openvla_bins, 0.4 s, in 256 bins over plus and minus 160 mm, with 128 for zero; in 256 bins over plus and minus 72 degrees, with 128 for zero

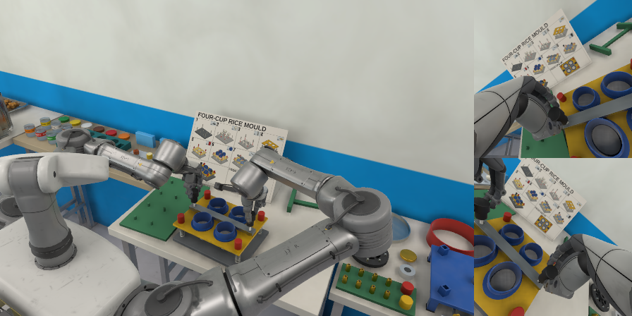R 44 178 1118, -3 85 52, 32 -49 81, 26, tips 15 28 134, 26 70 135, 7 69 135, -11 47 60. L -150 114 1213, -2 85 52, -32 49 -81, 26, tips 15 -28 134, 26 -70 135, 7 -70 135, -11 -46 60. Base. Camera 893, 3 -85 -52

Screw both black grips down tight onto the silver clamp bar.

129 128 128 128 128 128 26 127 128 128 128 128 128 128 128 128 128 128 128 129 128 128 128 128 128 28 128 128 128 128 128 128 128 128 128 128 128 128 128 128 128
